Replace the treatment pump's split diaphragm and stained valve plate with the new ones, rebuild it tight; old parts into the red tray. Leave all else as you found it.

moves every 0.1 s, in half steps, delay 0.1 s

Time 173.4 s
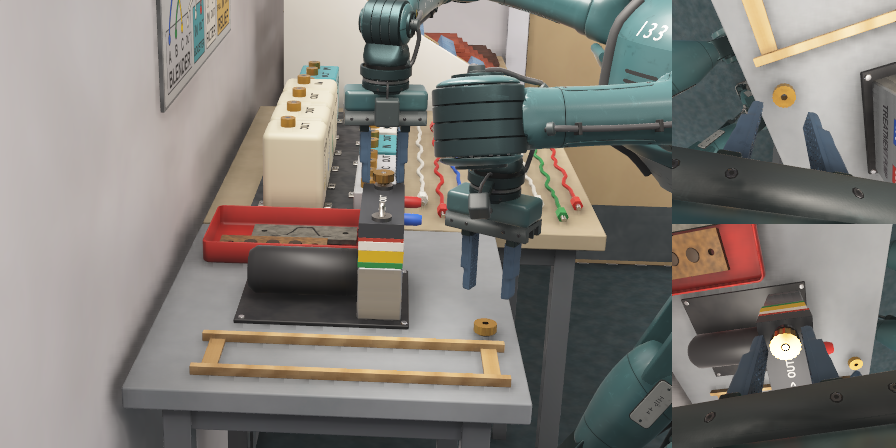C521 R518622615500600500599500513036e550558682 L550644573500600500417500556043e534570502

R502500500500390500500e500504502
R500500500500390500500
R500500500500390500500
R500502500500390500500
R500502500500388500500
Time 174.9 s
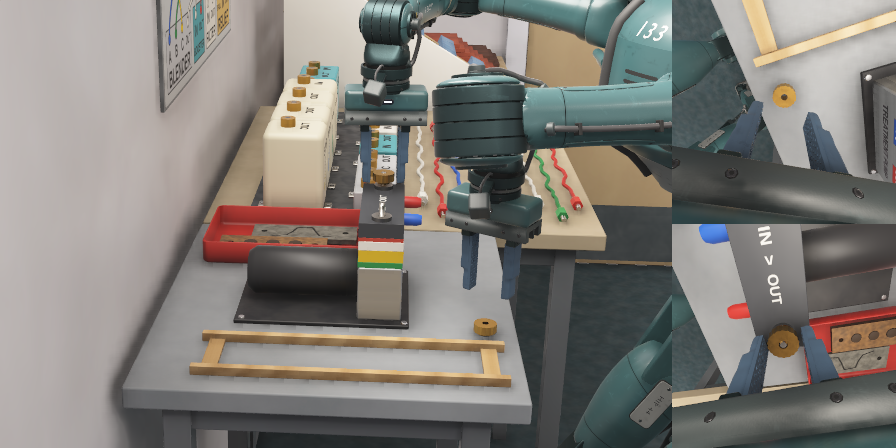C521 R518622615500600500401500488036e549564683 L550644573500600500417500556043e534570502

R500500500500390500500e500500500
R500500500500390500500
R500500500500388500500
R500500500500388500500
R500500500500390500500
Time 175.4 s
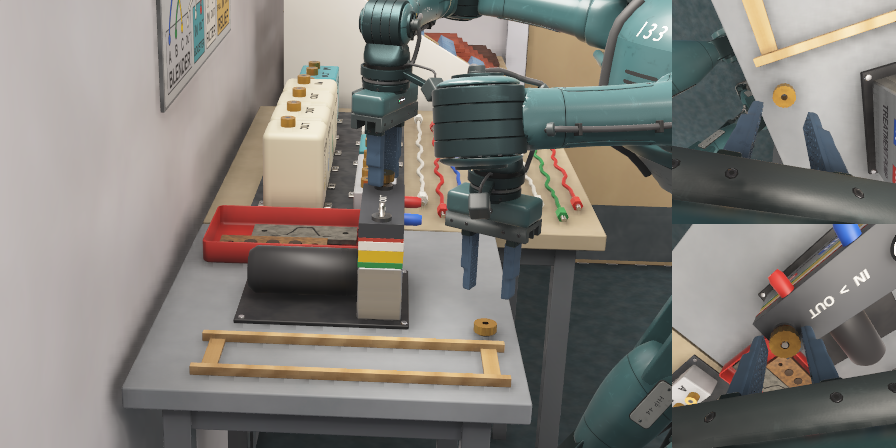C521 R518622615500600500460500408036e549565683 L550644573500600500417500556043e534570502

R500500500500390500500e500500500
R500502500500390500500
R500500500500398500500
R500500500500436500500
R500500500500476500500
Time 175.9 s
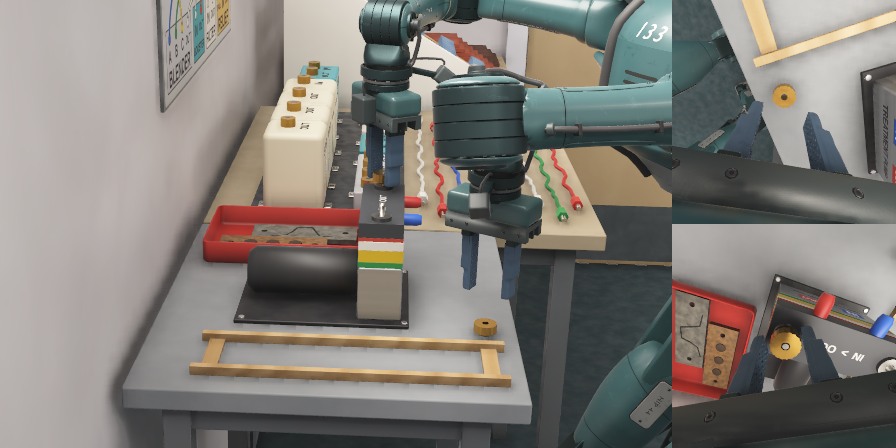C521 R518622615500600500553500415036e549566683 L550644573500600500417500556043e534570502

hold
R500500500500500500464
hold
hold
hold
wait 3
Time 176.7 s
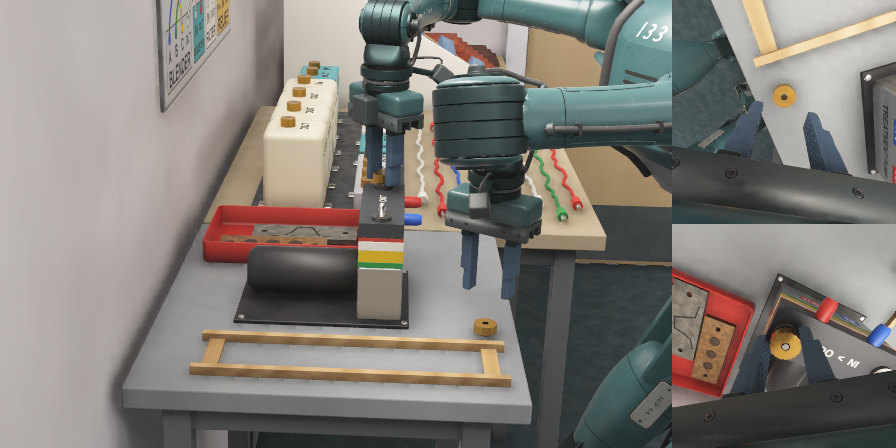C521 R518622614500600500557500418029e549567683 L550644573500600500417500556043e534570502

hold
R498500502500508500500
R498500502500548500500
R498500502500590500500e502490502
R498500502500608500500
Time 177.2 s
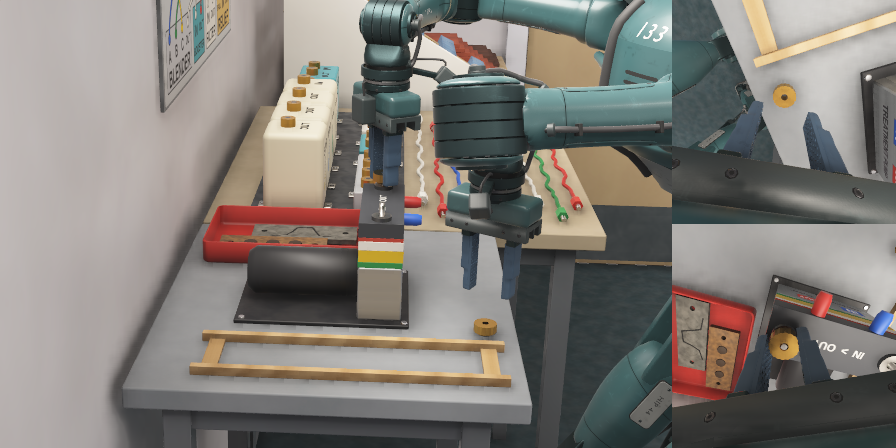C521 R518622614500600500536500407027e549567683 L550644573500600500417500556043e534570502

R498500502500612500500
R498500502500612500500
R498500502500612500500
R498500502500612500500
R498500504500612500500
